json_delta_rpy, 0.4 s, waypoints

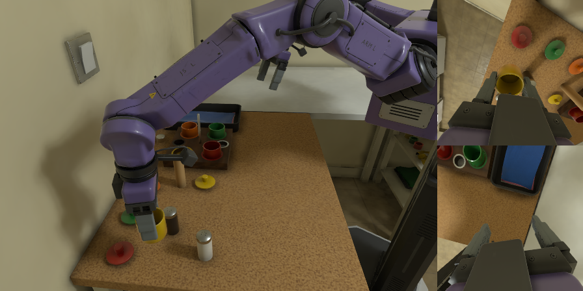R 494 58 163, 17 26 -95, 84 -55 0, 92. L 356 730 115, 1 0 -100, 73 -69 1, 55. Base. Camera 8 932 532, 54 -64 -55, -78 -63 -3

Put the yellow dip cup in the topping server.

{"right": {"position": {"x": 0.1, "y": -0.3, "z": 0.0}}, "left": {"position": {"x": 92.4, "y": -109.6, "z": 45.2}, "rotation": {"roll": 0.0, "pitch": 0.0, "yaw": -0.1}, "grip": 0.56}}
